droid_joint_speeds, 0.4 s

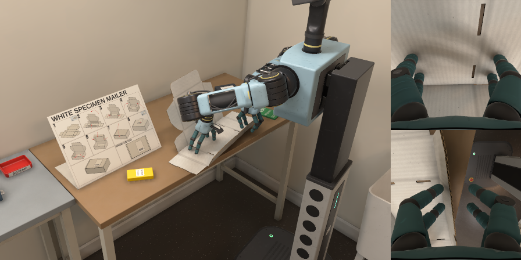R joints 60 34 -93 122 59 -87 -91, 306 -64 63, 0 0 -100, -100 -1 0, 38, tips 19 -27 131, 19 28 131, -19 27 131, -19 -28 131. L joints 72 38 -106 103 61 -66 -14, 432 129 16, 13 0 -99, -2 100 0, 112, tips 19 67 130, 19 -68 130, -19 -66 131, -19 66 131. Torso joints 800. Base. Camera -428 1284 991, 52 -67 -53, -78 -62 1

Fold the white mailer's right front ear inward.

[0.01, 0.59, -0.02, 0.02, 0.03, 0.29, -0.61, 0.80, 0.000, 0.014, -0.005, 0.000, -0.016, -0.005, 0.000, -0.016, -0.005, 0.000, 0.015, -0.005, 0.00, 0.00, 0.00, 0.00, 0.00, 0.00, 0.00, 0.07, 0.001, -0.003, 0.003, 0.000, 0.007, 0.001, 0.000, 0.000, 0.000, 0.000, 0.000, 0.000, 0.000, 0.000, 0.000, 0.000]
